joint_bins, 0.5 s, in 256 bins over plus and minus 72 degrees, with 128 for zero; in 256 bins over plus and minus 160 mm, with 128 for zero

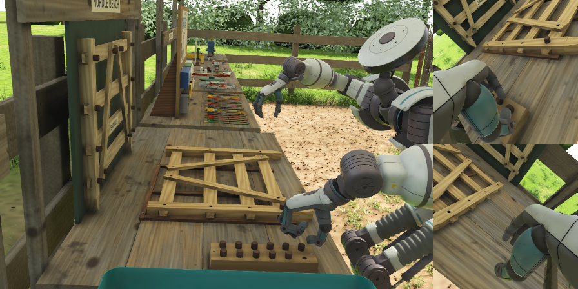R joints 144 100 -90 135 84 -71 27, 528 -424 159, -1 0 -100, 98 17 -1, 52, tips 21 22 153, 30 94 155, 5 94 155. L joints 121 101 -86 107 111 -54 -35, 576 594 57, 2 -1 -100, -83 55 -3, 11, tips 24 -36 133, 26 -81 135, 9 -54 93. Torso joints 277. Base. Camera 834 1540 588, -3 -96 -29, -100 2 5

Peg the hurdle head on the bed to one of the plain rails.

128 128 128 128 128 128 128 111 128 128 128 128 128 128 128 128 128 125 128 125 128 128 133 126 24 128 128 128 128 128 128 128 128 128 128 128 128 128
